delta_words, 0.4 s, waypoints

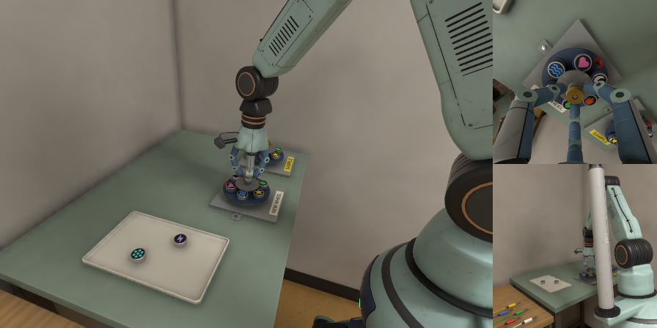R 32 373 568, -1 100 0, 1 0 100, 32, tips 0 -24 147, 21 12 147, -21 12 147. Base. Camera 456, 4 51 86, 100 -7 0

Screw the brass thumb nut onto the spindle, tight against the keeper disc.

R right 0 ccw 54 open 1t500501500i500500500m500500500
